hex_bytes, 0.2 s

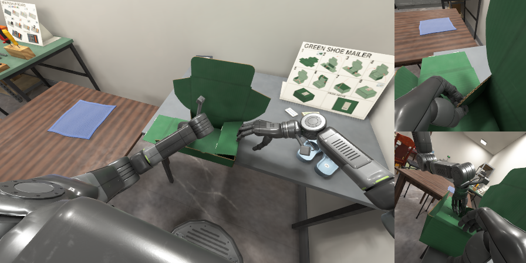R 195 529 353, -42 91 3, -85 -40 33, 61, tips 15 7 124, 21 86 126, 5 81 123, -13 87 122, -27 89 109. L -28 589 471, 31 84 46, 95 -22 -24, 0, tips 20 -44 123, 20 -57 125, 5 -56 125, -12 -46 119, -28 -53 109. Base. Head 20 51. Camera 625, -1 79 62, 100 1 0

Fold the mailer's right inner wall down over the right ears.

7FA7C98537F17EC8095338008008008008008008088107FB8008008008008008007FE8027FB800800800FFF8008008008008008008008008008008008008008008008007FD7FD800800
